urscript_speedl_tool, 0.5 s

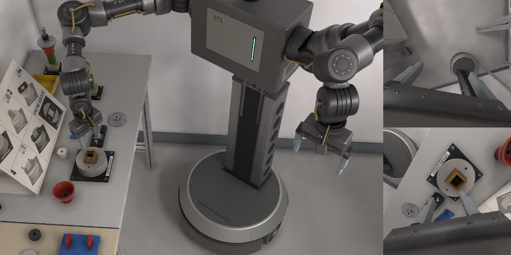R -364 1306 1073, 0 100 0, -66 0 -75, 58. L 323 949 720, 0 100 0, -80 0 60, 110. Camera 1413, 0 76 65, 100 0 0

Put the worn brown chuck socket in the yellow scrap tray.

speedl(in_tool([0.050, 0.046, 0.023, 0.00, 0.00, 1.47]), a=5) # right
rq_move(120) # right
speedl(in_tool([0.000, 0.000, 0.000, 0.00, 0.00, 0.00]), a=5) # left
rq_move(0) # left
